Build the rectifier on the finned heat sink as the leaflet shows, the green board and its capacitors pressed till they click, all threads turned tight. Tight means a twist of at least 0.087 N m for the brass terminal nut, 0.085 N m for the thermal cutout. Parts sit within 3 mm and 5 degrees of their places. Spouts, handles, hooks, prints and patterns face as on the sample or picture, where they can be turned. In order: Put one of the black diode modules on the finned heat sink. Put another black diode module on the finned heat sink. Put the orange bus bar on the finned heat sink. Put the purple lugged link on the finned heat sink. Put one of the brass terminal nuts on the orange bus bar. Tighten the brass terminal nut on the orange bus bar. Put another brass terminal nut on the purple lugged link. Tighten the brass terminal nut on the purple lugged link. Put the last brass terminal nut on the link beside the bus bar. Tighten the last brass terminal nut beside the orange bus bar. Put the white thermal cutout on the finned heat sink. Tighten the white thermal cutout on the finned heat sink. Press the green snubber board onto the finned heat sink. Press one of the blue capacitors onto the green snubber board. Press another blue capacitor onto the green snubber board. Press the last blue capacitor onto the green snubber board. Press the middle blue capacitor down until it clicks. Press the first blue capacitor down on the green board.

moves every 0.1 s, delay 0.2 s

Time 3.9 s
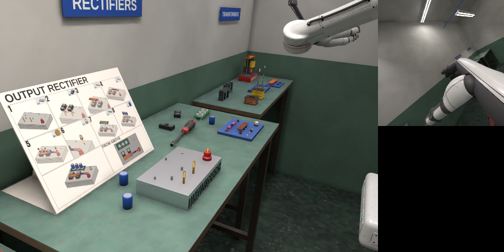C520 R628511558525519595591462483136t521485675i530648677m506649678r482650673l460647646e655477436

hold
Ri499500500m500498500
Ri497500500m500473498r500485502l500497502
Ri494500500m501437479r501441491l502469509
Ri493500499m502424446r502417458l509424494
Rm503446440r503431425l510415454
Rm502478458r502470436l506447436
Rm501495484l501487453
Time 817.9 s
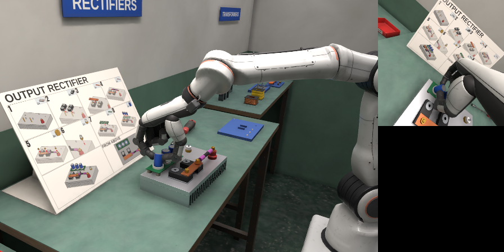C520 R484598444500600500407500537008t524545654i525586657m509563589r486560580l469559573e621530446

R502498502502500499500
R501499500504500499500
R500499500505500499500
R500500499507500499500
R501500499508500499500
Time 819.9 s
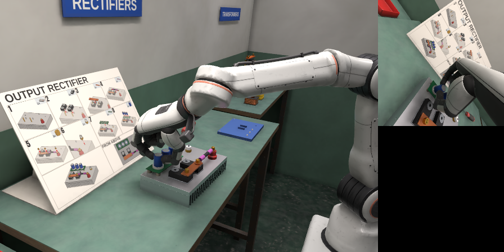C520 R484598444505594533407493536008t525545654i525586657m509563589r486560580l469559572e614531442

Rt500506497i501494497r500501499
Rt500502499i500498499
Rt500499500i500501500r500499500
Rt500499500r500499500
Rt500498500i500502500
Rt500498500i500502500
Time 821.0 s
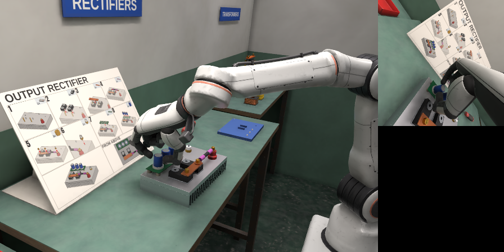C520 R484598444506594534407493536016t524540654i524593656m509562593r486559581l468558574e614532442

Rm500500506r500500503l501498504
Rl501498504
Rm500500502r500500503
Rr499500503l500501502
Rr499500503
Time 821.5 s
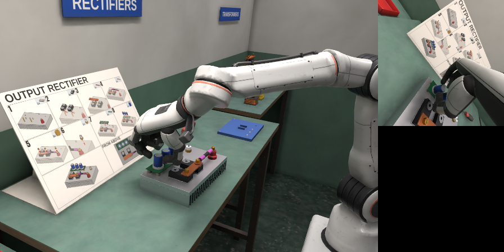C520 R484598444506594534407493536016t524540654i525593657m509562604r486557589l470554582e614532442

Rr500500503l500501502
hold
hold
R502498501499500501500
R502497501497500501500
R502496501494500501500
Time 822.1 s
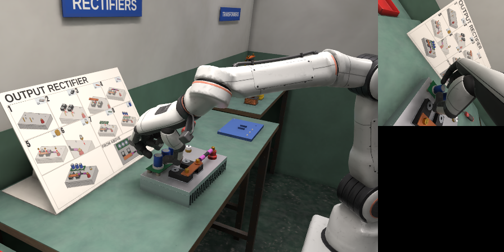C520 R484598444506594534407493536016t524540654i525593657m509562605r486557594l470555585e614532442

R501495501492501501500
R501493501490501502500
R501493501489501502500
R502493501489501502500
R502493501489502503500
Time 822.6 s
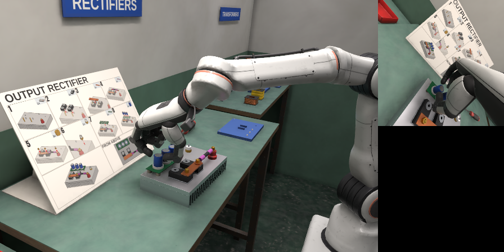C520 R484596444504597523407495537016t524540654i525593657m509562605r486557594l470555585e616531443

R502494501490502503500
R502495501491501502500
R501496500494501501500
R501497501496501501500
R501498500
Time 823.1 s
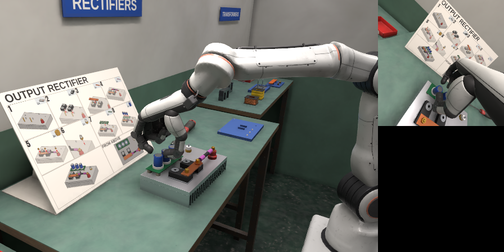C520 R485594443501600504408500540016t524540654i525593657m509562605r486557594l470555585e620530445

hold
hold
Rt500502500i500497500
Rt500508500i500491500
Rt500511500i501488500
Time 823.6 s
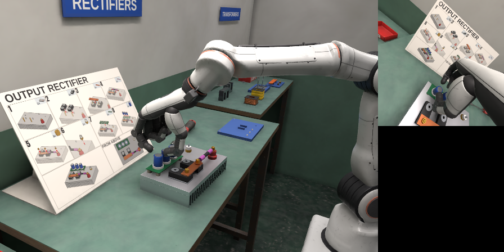C520 R485593442500600500409500541016t524540654i525593657m509562605r486557594l470555585e620530445

Rt500510500i501494499
Rt500502500i500498499
Rt501500498i501494497m500500499r500500498l501500498
Rt500496500i500498500m500500501r499500500l501500500
Rt500502501i500498501m500500501
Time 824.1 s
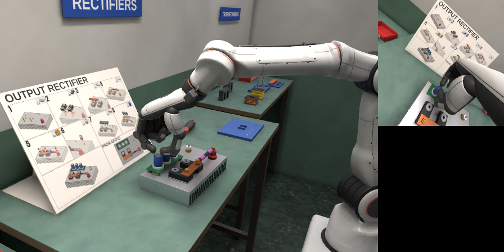C520 R485593442500600500409500541001t524551654i526584656m509562605r486557594l470555585e620530445

Rt501508498i501494498m500500498r500500499l500500499
Rt500502500i500499500m500501500r500500501l500500501
Rt500502499i500497499m500501500r500500499l500500499
Rt500508497i501492497m500500498r500500497l500501498
Rt499503501i500497501m500500501r500500501l501500500
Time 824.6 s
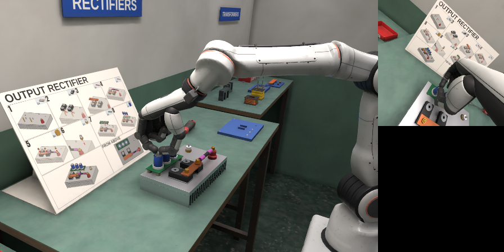C520 R485593442500600500409500541000t525554653i526578655m509562604r486557593l470555584e620530445

Rt499502502i500498502r500500502l501500501
Rt500502502
Rt500501500i500497499
Rt502511494i503488493m500500497r500500497l500500498
Rt501508496i502490495m500499495r500500496l501500496
Rt500503498i500496498m500500495r500500496l501501496
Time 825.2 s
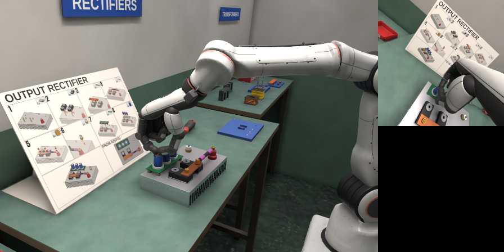C520 R485593442500600500409500541000t524557655i526576657m509562605r486557594l470556584e620530445

Rt500500499i499499500m500500495r500500496l501501496
Ri500500499m500500496r500500496l500501497
Rt500501499m500500496r500501496l500500497
R501501502m500501498l500501498
R501502504t500501500r500502499l500500499
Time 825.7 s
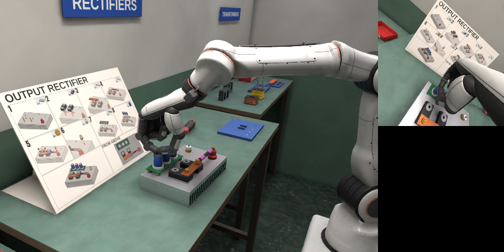C520 R485593442500600500409500541000t524557654i527574657m509562597r486557588l470557579e620530445

R501503503m500500501
R502503502m500500501l501500501
R502505501
R502506501
R502508501
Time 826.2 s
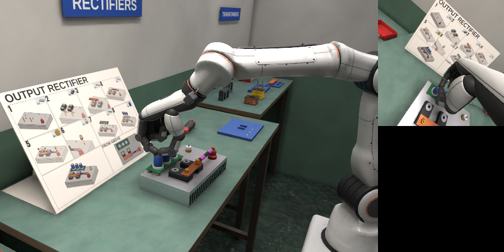C520 R485594443501600500409500541000t524557654i527575656m509562596r486559585l469557577e620530446

R502510501t502510495i502491496m500500501r500499501
R502511501t503519490i503483490m500500499r499500499
R502509500t504524487i504478487m500501497r499501497l500501498
Rm500500496r500501496l500501497
R502509500500500499500m500500496r500501496l500501497
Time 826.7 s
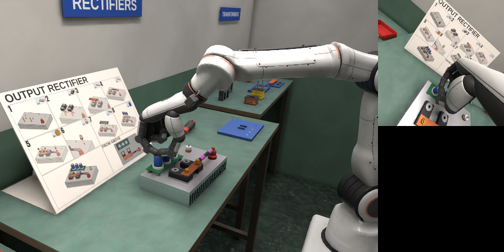C520 R485595444499600500409499541000t524559652i528574654m509562597r486559586l470557578e621530446

R502509501m500501496r500501497l500501497
Rr499501497
Rm500501498
R503513500r500501499
R503516500r500501499
